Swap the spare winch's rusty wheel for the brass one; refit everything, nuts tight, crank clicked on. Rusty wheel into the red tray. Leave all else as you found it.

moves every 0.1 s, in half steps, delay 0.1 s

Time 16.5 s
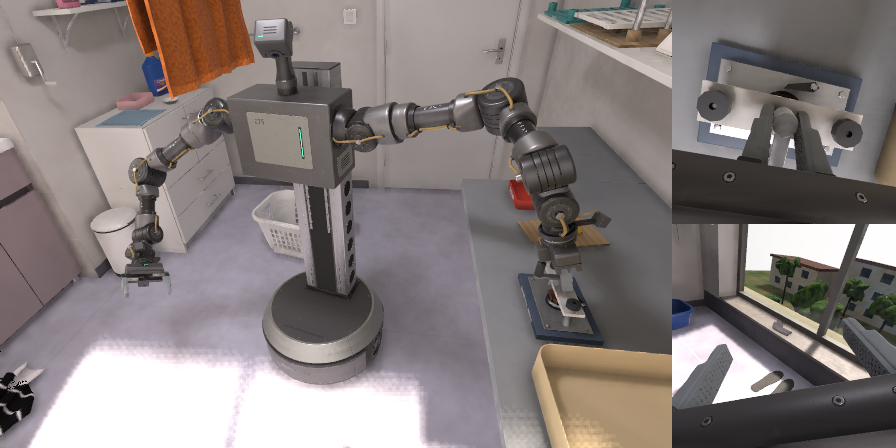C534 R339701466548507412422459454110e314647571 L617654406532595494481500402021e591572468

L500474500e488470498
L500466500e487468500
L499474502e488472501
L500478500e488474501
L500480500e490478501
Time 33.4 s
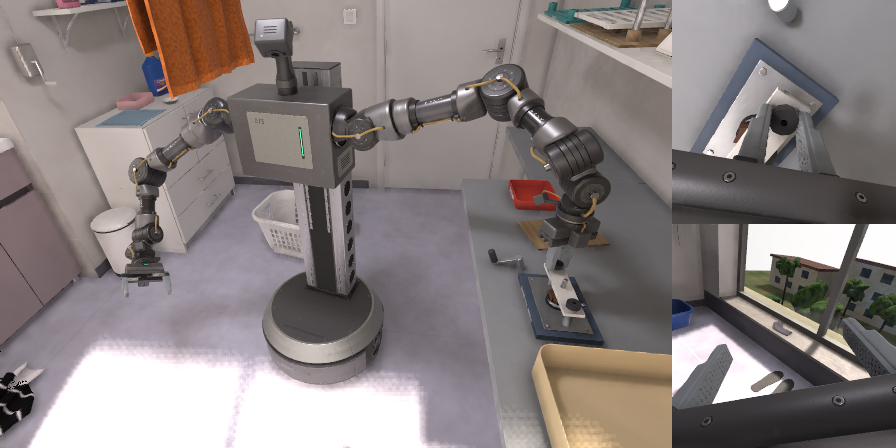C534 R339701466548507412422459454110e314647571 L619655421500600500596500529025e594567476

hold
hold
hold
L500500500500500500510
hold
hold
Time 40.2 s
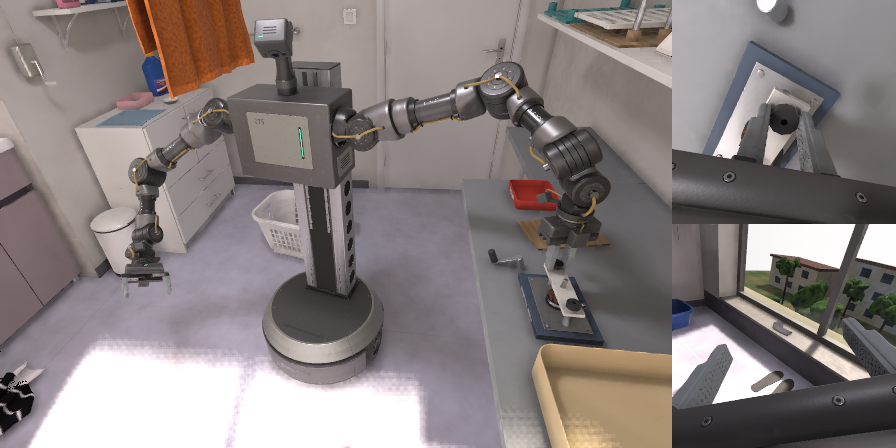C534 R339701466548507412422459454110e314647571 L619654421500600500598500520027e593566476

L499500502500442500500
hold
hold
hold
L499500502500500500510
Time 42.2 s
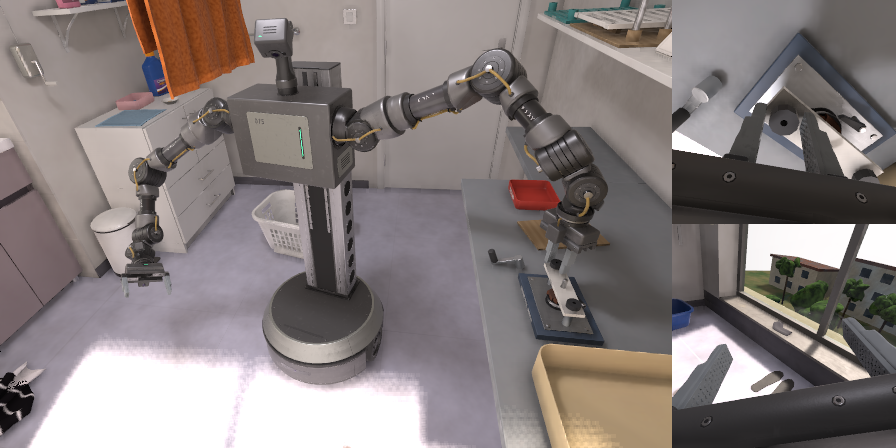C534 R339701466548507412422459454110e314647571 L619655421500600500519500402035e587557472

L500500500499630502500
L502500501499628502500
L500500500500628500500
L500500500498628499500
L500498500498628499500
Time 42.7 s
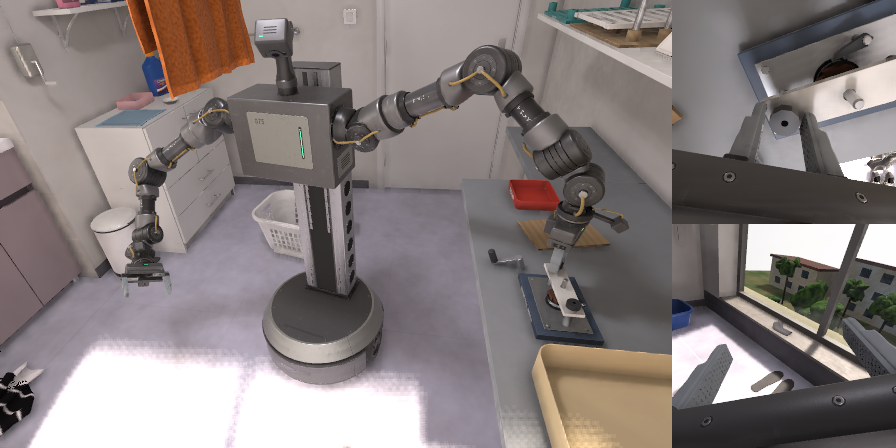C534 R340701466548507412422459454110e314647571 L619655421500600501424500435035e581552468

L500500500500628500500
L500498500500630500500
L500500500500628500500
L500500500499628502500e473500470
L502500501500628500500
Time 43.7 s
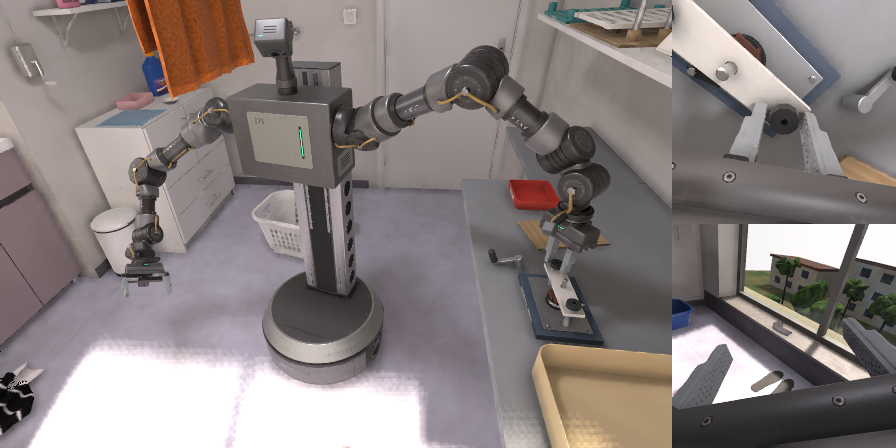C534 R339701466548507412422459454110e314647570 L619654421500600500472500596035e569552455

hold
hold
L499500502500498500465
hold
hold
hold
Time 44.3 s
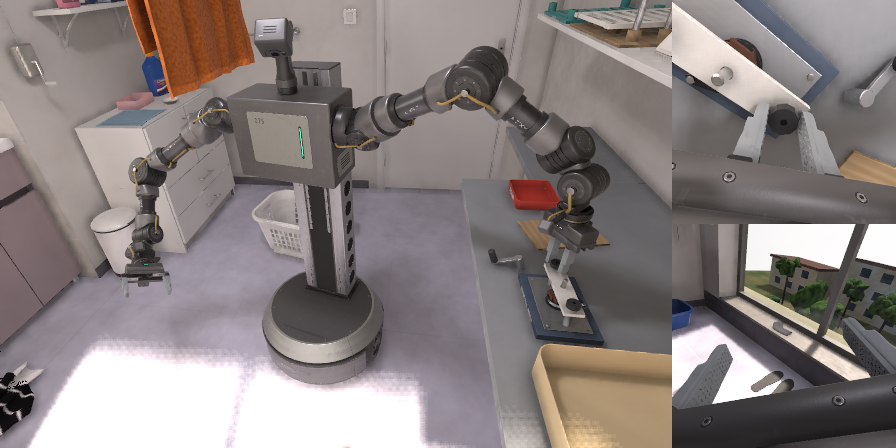C534 R339701466548507412422459454110e314647570 L619655421500600500476500597027e569552455

L500500500500492500500
L500500500500454500500
L500500500499410502500
L500500500499380502500
L500500500500372500500
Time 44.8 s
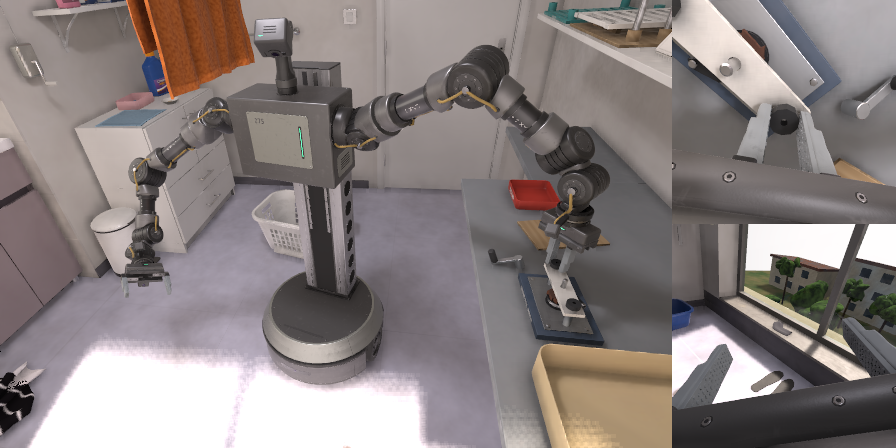C534 R339701466548507412422459454110e314647570 L619655421500600500451500587026e570551456

L500500500500370500500
L500500500500370500500
L500500500500370500500
L500500500500372500500
L500500500500372500500
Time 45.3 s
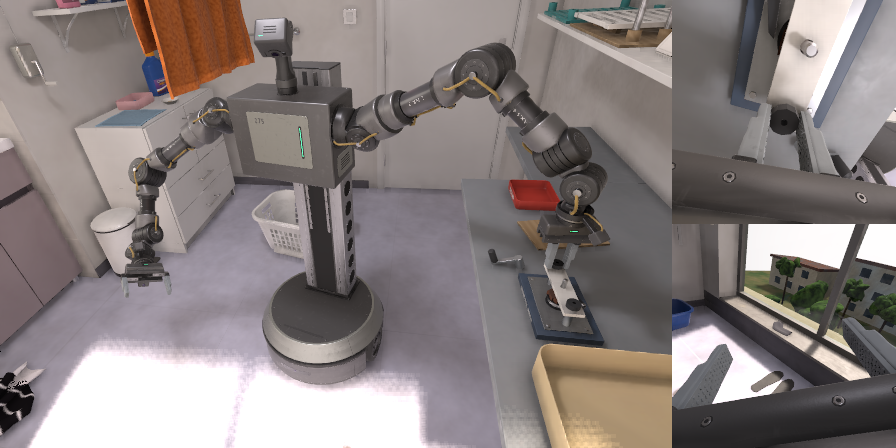C534 R339701466548507412422459454110e314647570 L619654421500600500400500502026e576550463

L500500500500372500500
L500500500500372500500
L500500500500370500500
L502500501500370500500
L502500501500372500500
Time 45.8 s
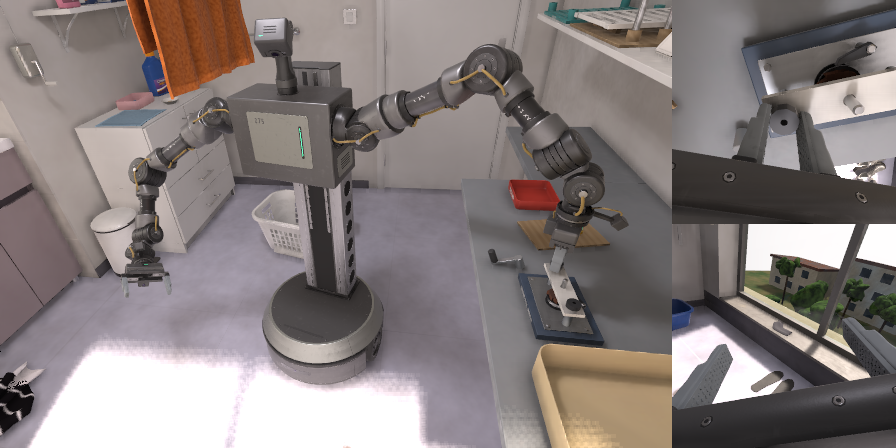C534 R339701466548507412422459454110e314647570 L619654421500600500449500414026e582553469

L502500501500372500500e521518516
L502500501500372500500
L502500501500372500500
L502500501500370500500
L502500501500370500500
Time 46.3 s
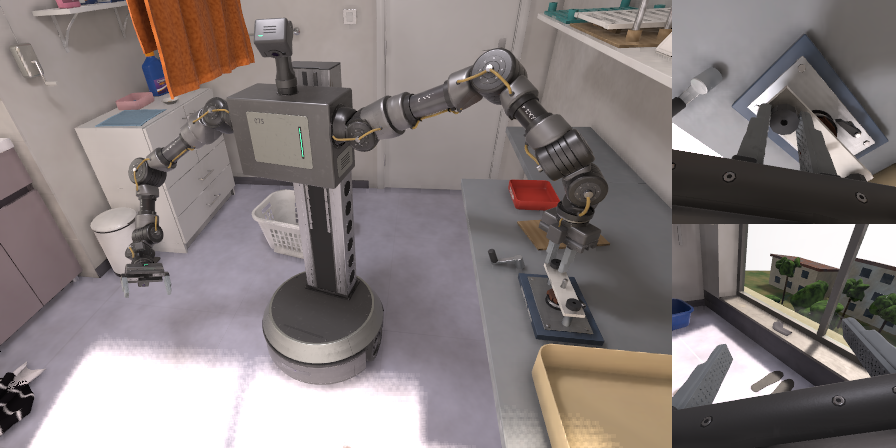C534 R339701466548507412422459454110e314647571 L619654421500600500548500412026e588558473

L502500501500372500500
L502500501500372500500
L502500501500372500500
L502500501500372500500
L499500502500378500500e512524504
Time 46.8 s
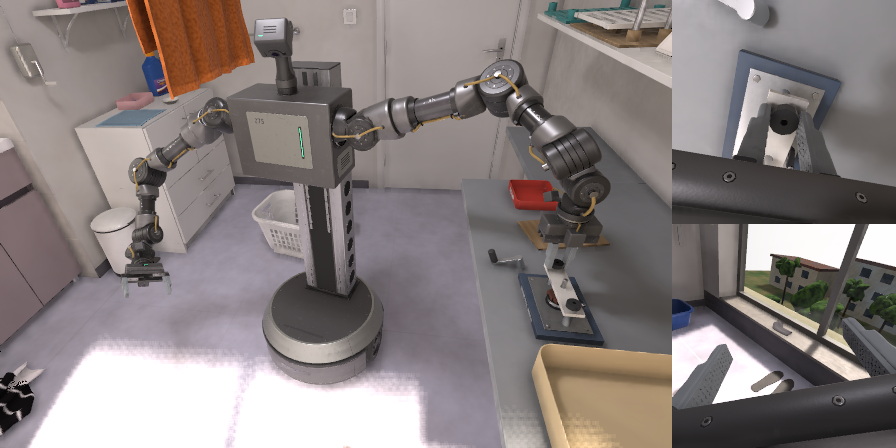C534 R339701466548507412422459454110e314647571 L619654421500600500600500498026e593565476

L499500502500416500500
L499500502500462500500
hold
hold
L501500503500502500510
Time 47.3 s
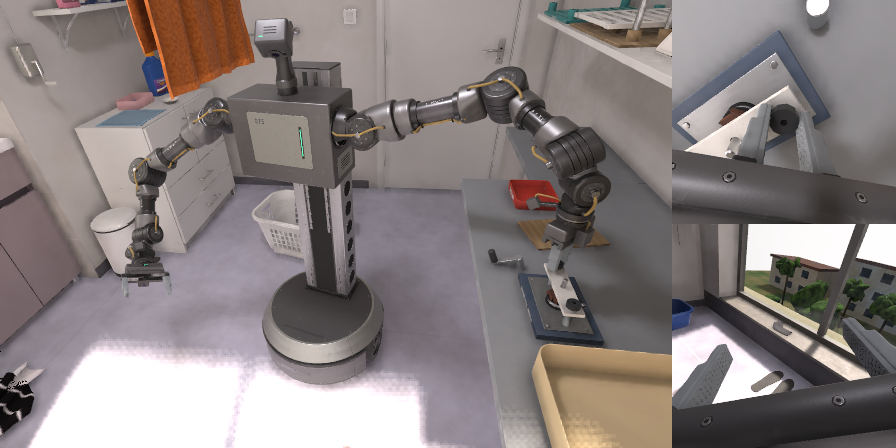C534 R340701466548507412422459454110e314647571 L619654421500600500584500554026e595569477

L501500503500502500509
hold
hold
L499498497500508500500
L499500497500546500500
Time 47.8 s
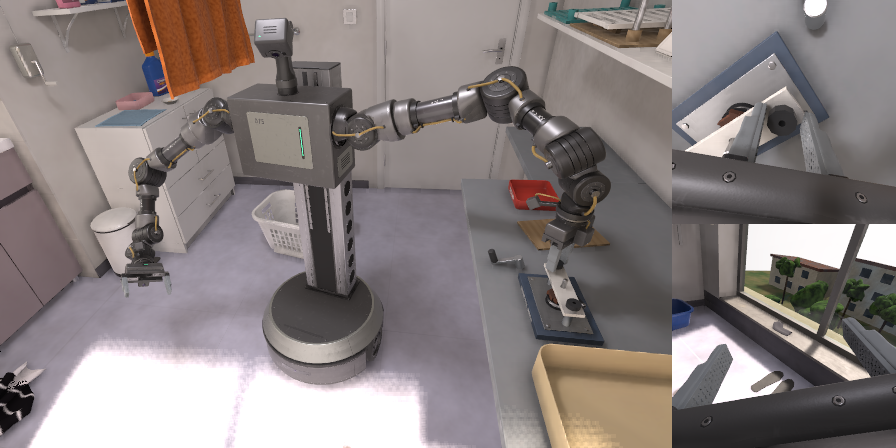C534 R339701466548507412422459454110e314647571 L619654422500600500585500553035e595569477

L500500500500590500500
L499500502500620500500
L499498502500630500500
L500498500500630500500
L500500500500628500500
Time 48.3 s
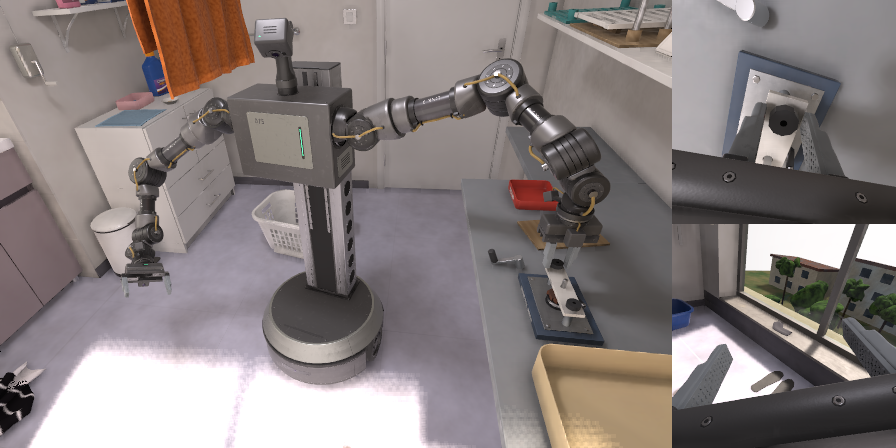C534 R339701466548507412422459454110e314647571 L619654422500600500597500477035e593564476

L500500500500628500500
L500500500500630500500
L500500500500630500500
L500498500500628500500
L500498500500628500500e471472482
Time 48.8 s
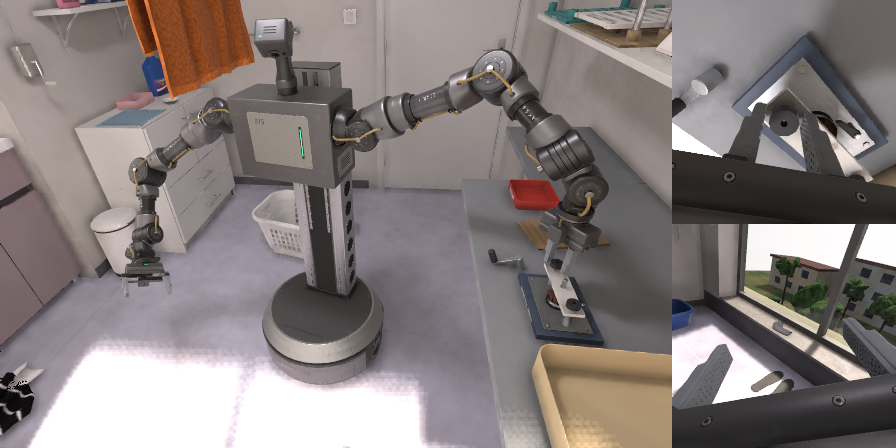C534 R339701466548507412422459454110e314647571 L619654421500600500529500404035e588558473

L500498500500630500500
L500500500498628499500
L500500500499628502500
L500500500499628502500
L502500501500628500500
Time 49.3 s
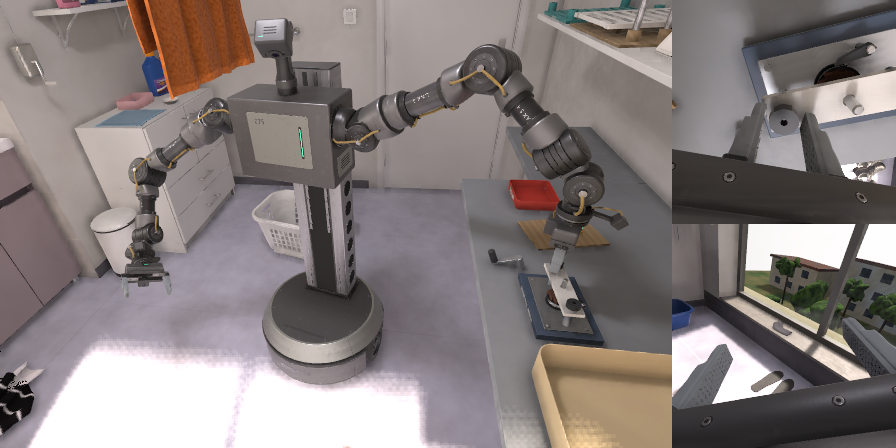C534 R339701466548507412422459454110e314647571 L619654422500600500432500427035e581552469

L500500500500628500500
L500500500500628500500
L500498500500630500500
L500500500499628502500
L500500500499628502500
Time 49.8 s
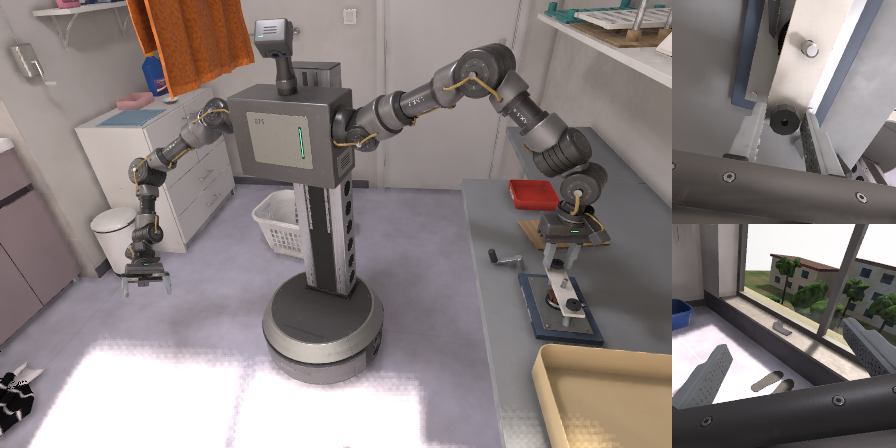C534 R339701466548507412422459454110e314647571 L619654421500600500403500523035e575551463

L500500500499628502500
L500500500500630500500e472508467
L500498500500622500500
L500498500500582500500
hold
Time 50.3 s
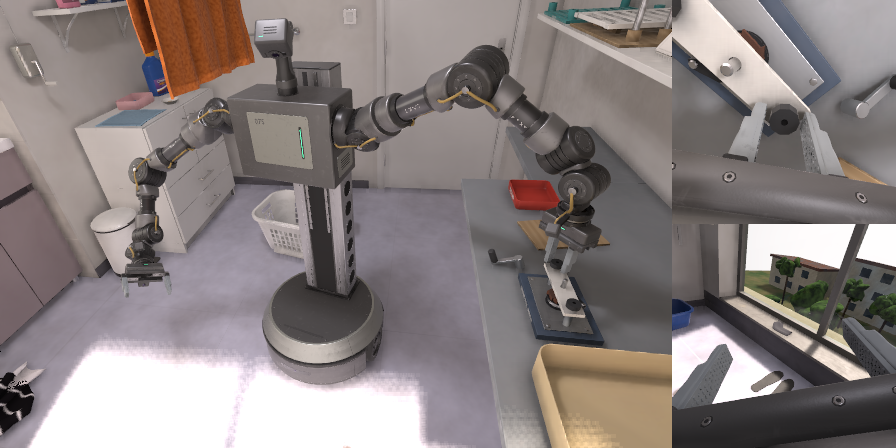C534 R339701466548507412422459454110e314647571 L619654421500600500468500595035e570552456

hold
hold
L500500500500500500500
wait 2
L499500502500500500465
hold
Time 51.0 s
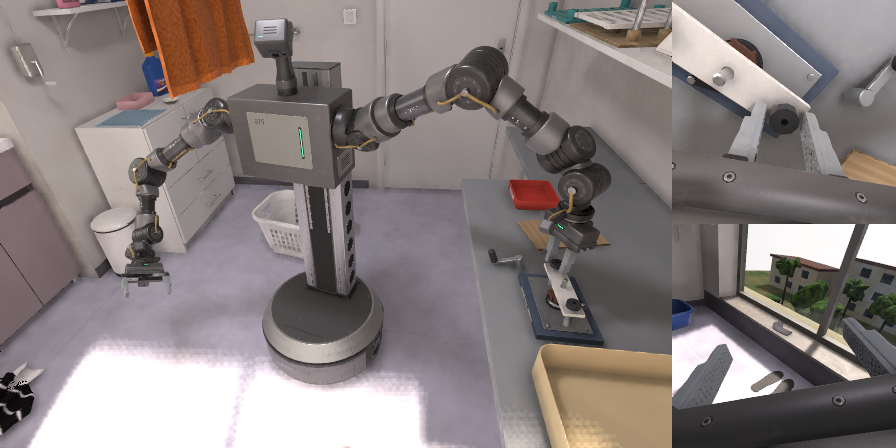C534 R339701466548507412422459454110e314647571 L619654421500600500476500597035e569552455

hold
L500500500
L500500500500474500500
L500500500500430500500
L500500500500390500500
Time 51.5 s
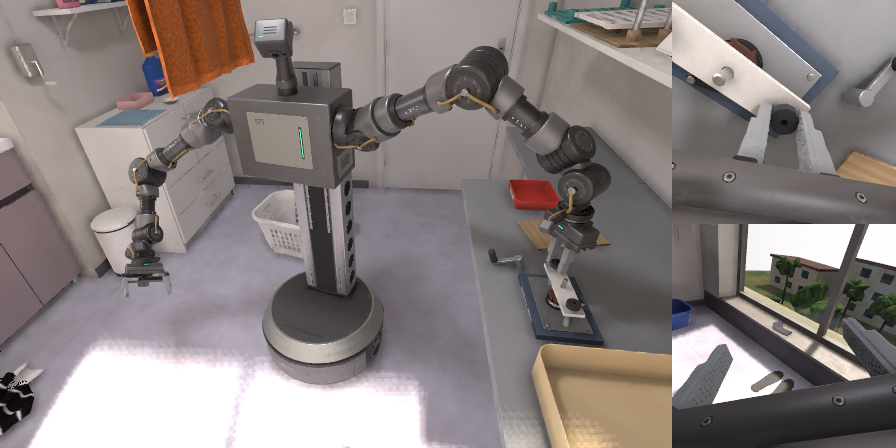C534 R339701466548507412422459454110e314647571 L619654421500600500473500596026e569552455

L500500500500374500500
L500500500500370500500
L500500500500370500500
L500500500500370500500
L500500500500372500500
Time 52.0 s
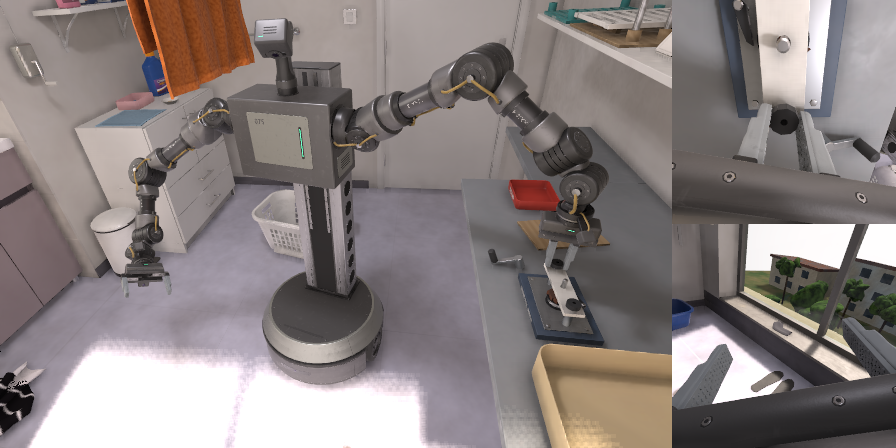C534 R339701466548507412422459454110e314647571 L619654421500600500405500532026e574550462

L500500500500372500500
L500500500500372500500
L500500500498372499500
L500500500498372499500e524510520
L500500500500372500500
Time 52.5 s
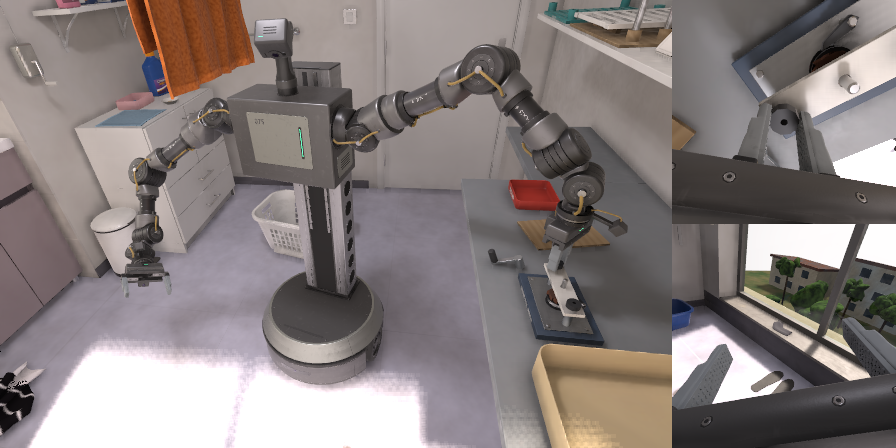C534 R339701466548507412422459454110e314647571 L619654421500600500425500434026e580552468

L502500501500370500500
L502500501500372500500
L502500501500370500500
L502500501500372500500
L500500500500372500500
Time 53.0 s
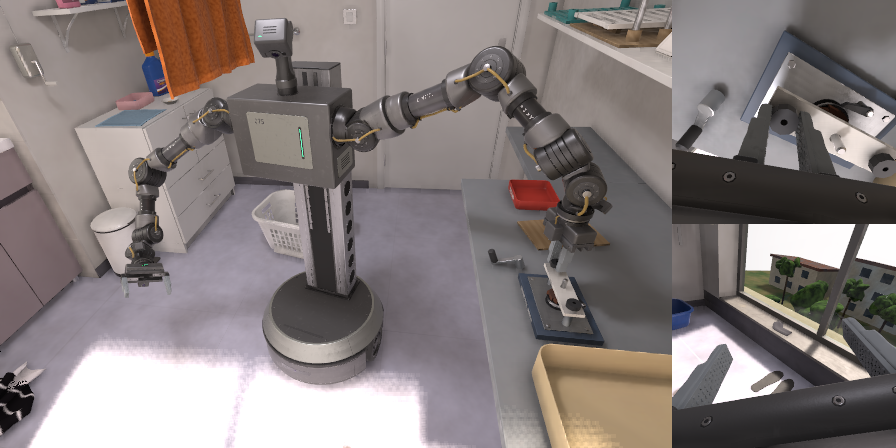C534 R339701466548507412422459454110e314647571 L619654421500600500519500402025e586556472

L500500500500372500500
L502500501500372500500
L502500501500372500500e519530510
L502500501500370500500
L502500501500372500500
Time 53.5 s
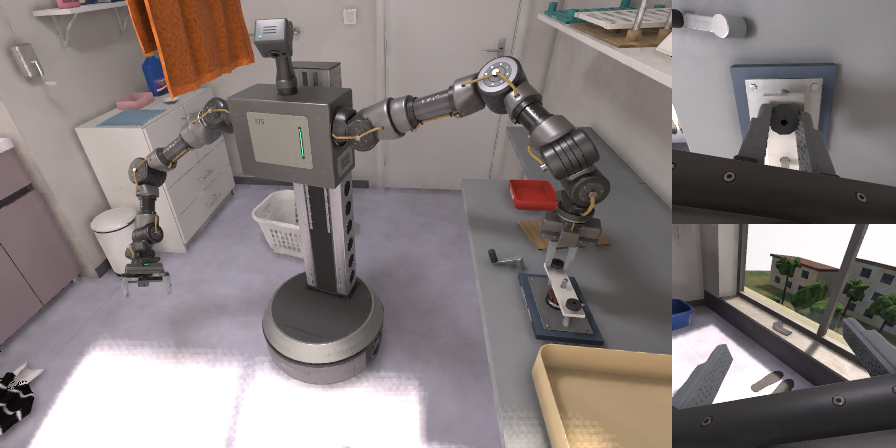C534 R339701466548507412422459454110e314647571 L619654421500600500595500468025e592563475

L502500501500370500500
L500498500500396500500e511520506
L499494502500440500500
L499490502
hold
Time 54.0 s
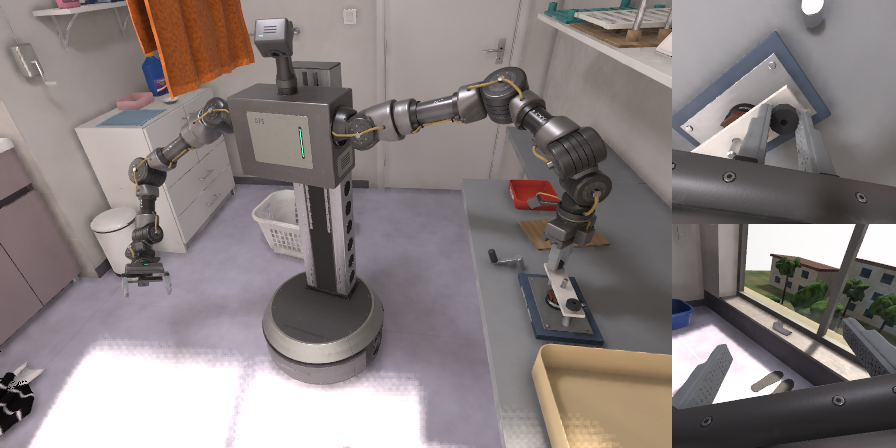C534 R339701466548507412422459454110e314647570 L619654421500600500585500552025e595569477

L500496500
hold
hold
L500496500
L501492503500504500500
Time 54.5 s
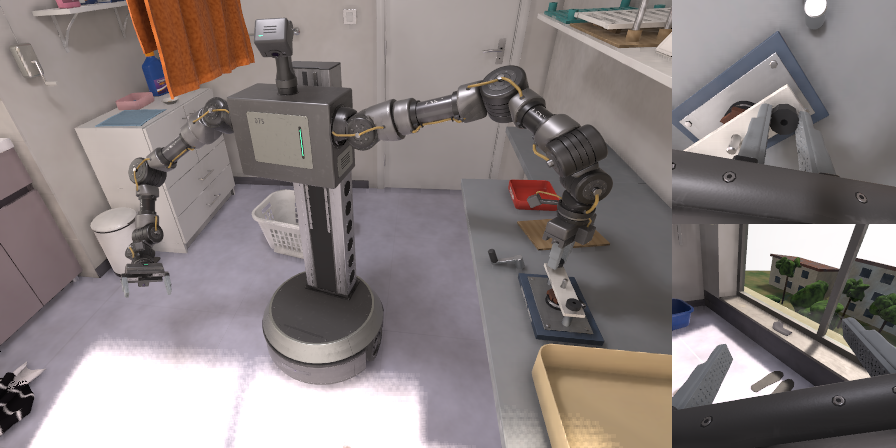C534 R339701466548507412422459454110e314647570 L619653421500600500585500553025e595568477

L502486513500524500500e496478512
L504484527500552500500e497466523
L507488542500578500500
L508498552500596500500
L508520552500604500500
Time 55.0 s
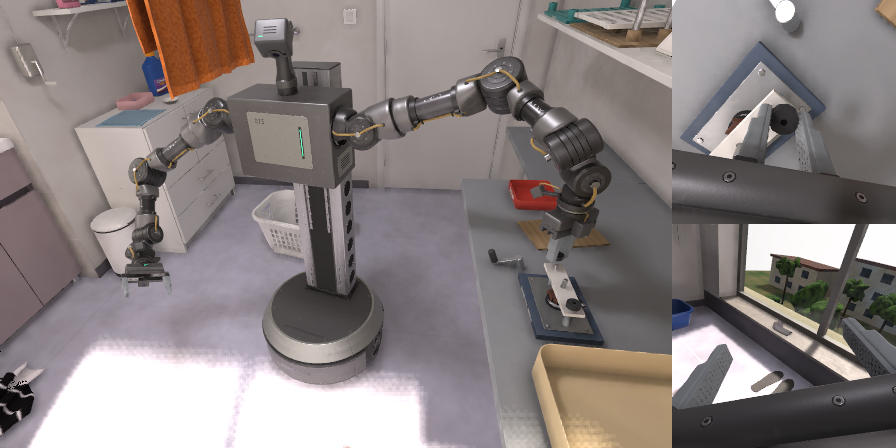C534 R339701466548507412422459454110e314647571 L620650426500600500596500527025e594563480

L507538545500608500500
L506552535500608500500
L504558530500608500500
L504560527500606500500
L505558525500600500500
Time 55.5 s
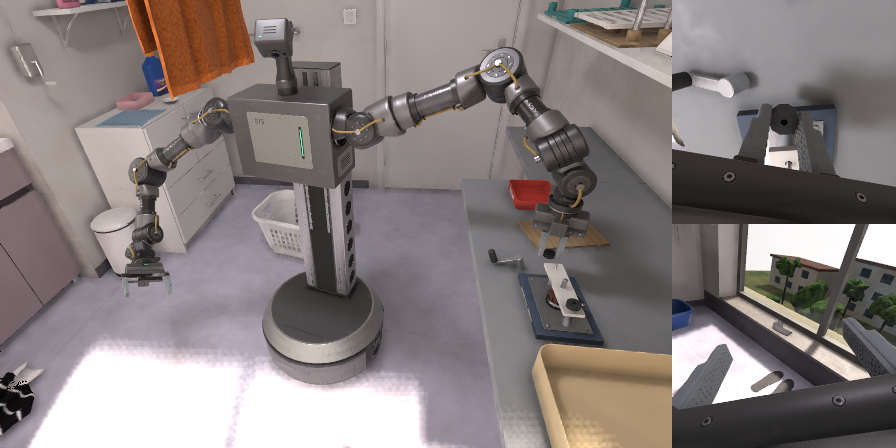C534 R339701466548507412422459454110e314647571 L622659436500600500583500444025e595560487

L505548521500586500500
L502540517500566500500
L501532510500540500500e499506490
L500526504
L500516500
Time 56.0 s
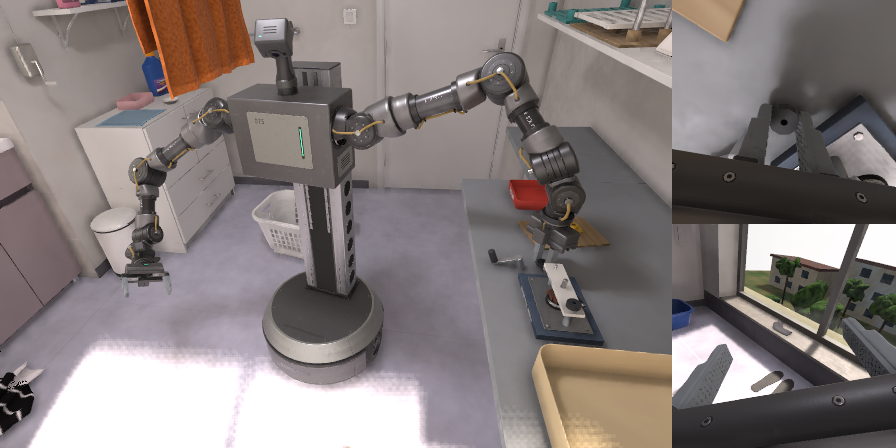C534 R339701466548507412422459454110e314647571 L623670440500600500534500406025e596562485

L500506500
hold
hold
hold
L500502500500500500512
hold
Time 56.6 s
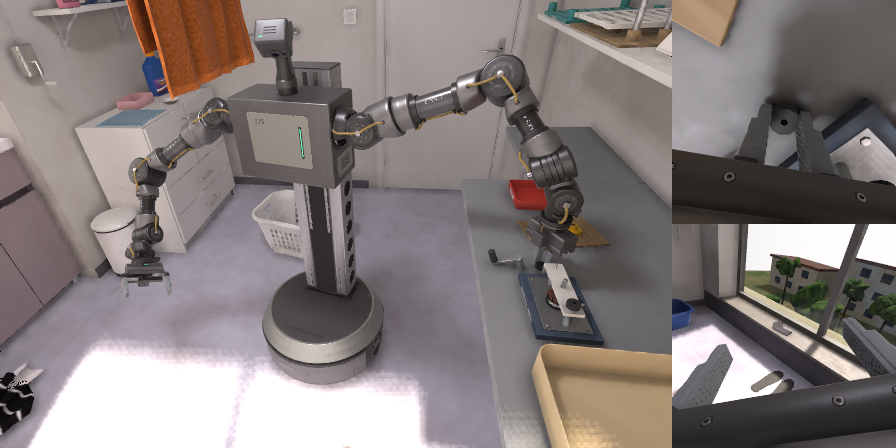C534 R339701466548507412422459454110e314647571 L623672440500600500533500405025e596563484

hold
hold
L500490500
L500476500
L499462497500518500500
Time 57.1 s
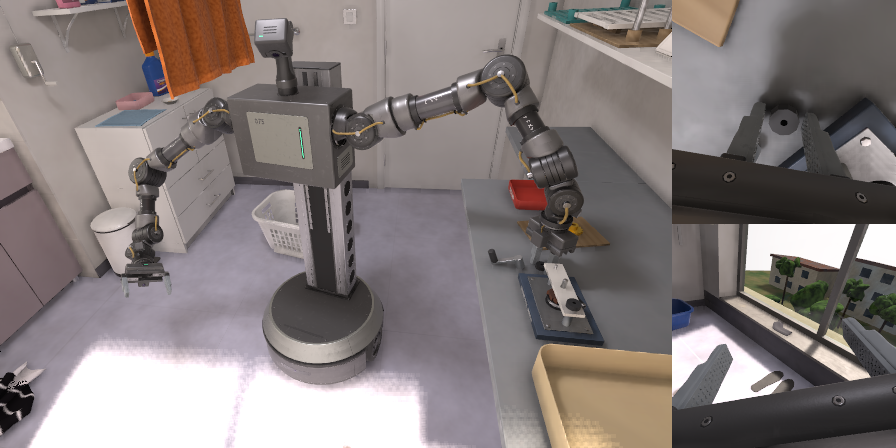C534 R340701466548507412422459454110e314647571 L623671440500600500532500405037e596563484

L498456492500550500500
L499452486500582500500
L498448483500602500500
L497446480500612500500
L496444482500614500500
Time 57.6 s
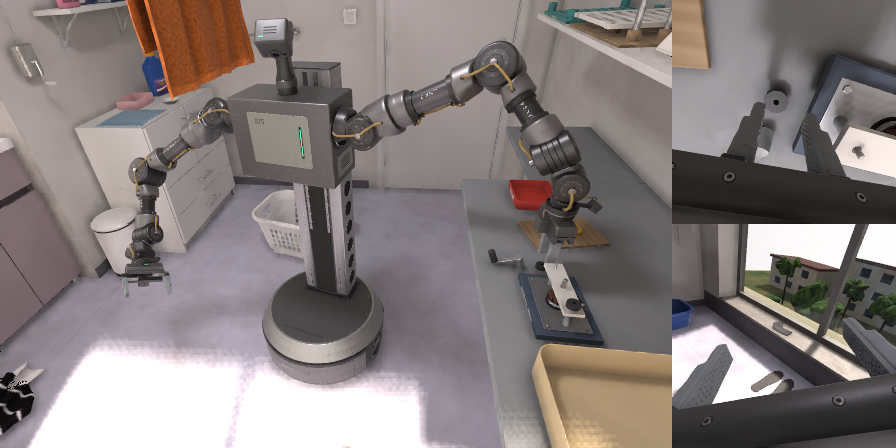C534 R339701466548507412422459454110e314647571 L622661438500600500480500402037e591555482

L497446480500614500500
L495448479500614500500
L495454475500614500500
L496460470499616502500
L494468465499614502500
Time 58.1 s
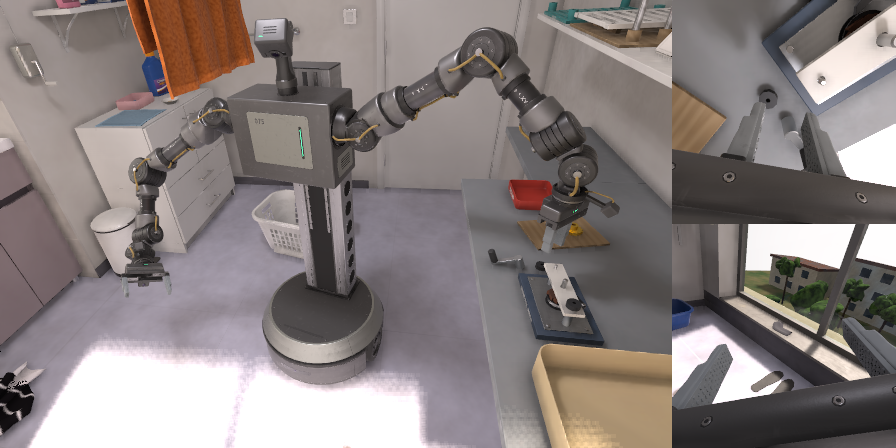C534 R339701466548507412422459454110e314647571 L621649432501600500409501459037e581545476

L494476460500614500500
L491484454500614500500
L492492448500616500500
L491496445500614500500
L490498442500614500500
